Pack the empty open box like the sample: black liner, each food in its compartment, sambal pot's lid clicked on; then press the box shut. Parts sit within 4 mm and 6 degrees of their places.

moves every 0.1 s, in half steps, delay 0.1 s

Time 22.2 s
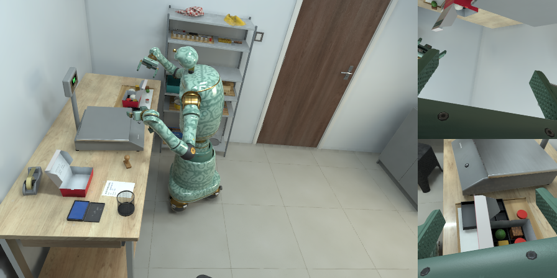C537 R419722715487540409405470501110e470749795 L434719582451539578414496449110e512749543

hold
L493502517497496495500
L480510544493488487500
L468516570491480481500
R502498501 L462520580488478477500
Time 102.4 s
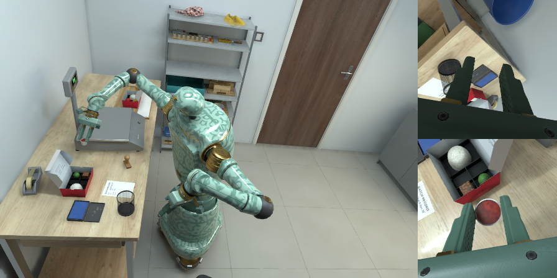C537 R373744524485575435403503525031e413688619 L501730418446583486446452431031e601711429

B507512540
B505509529
B503506518
R501498503
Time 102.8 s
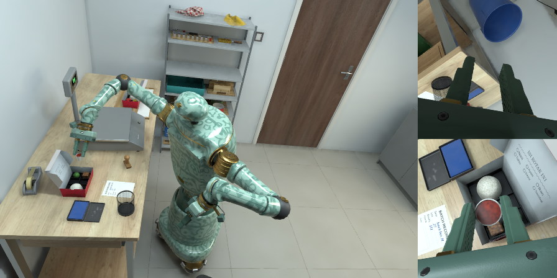C537 R379744501493575434401503514031e408688603 L517730410448583480453452425031e613711431

hold
hold
hold
hold
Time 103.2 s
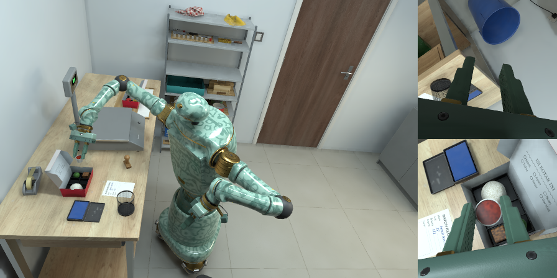C537 R379744500493574434401503514031e408688603 L518730410448583479454452425031e613711431

R504520495500494500500
R507542492500486500500
R509562486500478500500
R511570485498476499500
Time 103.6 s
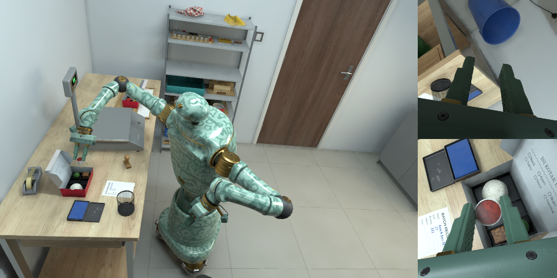C537 R380750499497575434400503507031e406692600 L518730409448583479454452425031e613711431

R511564487498478499500
R507548492498484499500
R504524495500490500500
R503508499
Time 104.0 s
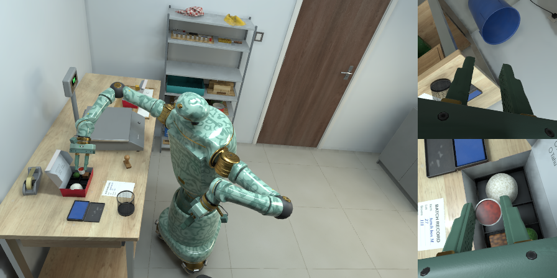C537 R381762496507574433400503493031e403698596 L518730409448583479454452425031e613711431

R502500501500500500500
hold
R501504503
R501526503
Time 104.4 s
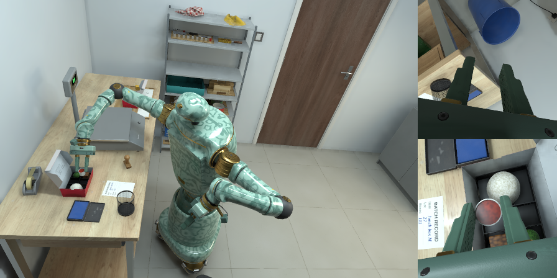C537 R382762496508574434400503492031e403698596 L518730409448583479454452425031e613711431

R501550503503500499500
R499564502e492516479
R499564502e493514477
R502550501e495514484
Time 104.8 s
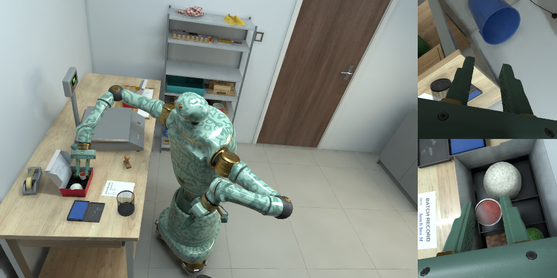C537 R382773496508575435400504492031e402701592 L518730409448583479454452425031e613711431

R501534503e497510491
R499518502
R500506500
hold
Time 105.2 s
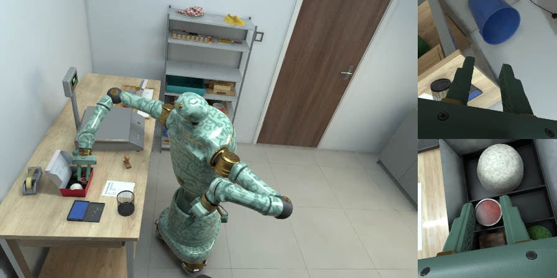C537 R382779497508575434400504492031e401703591 L518730409448583479454452425031e613711431

hold
R502500501500500500506
hold
hold
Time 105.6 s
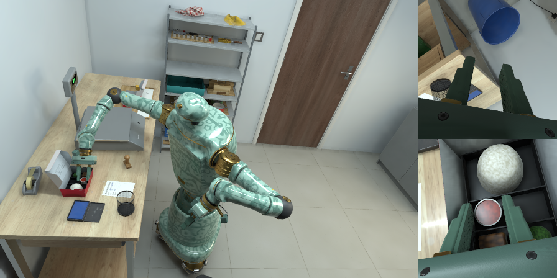C537 R382780497508575434400503492037e401703591 L518730409448583479454452425031e613711431

hold
R500494500
R500486500
R500470500
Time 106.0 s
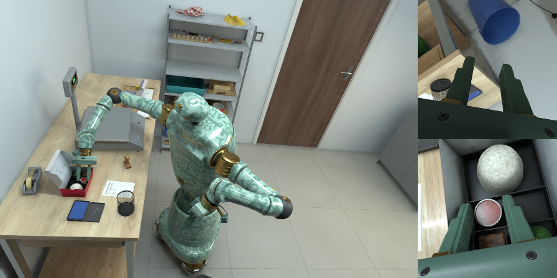C537 R382778497508575434400504492037e401702591 L518730409448583479454452425031e613711431

R502450501
R499442502502502501500
R498446508505506504500
R493452515510510507500
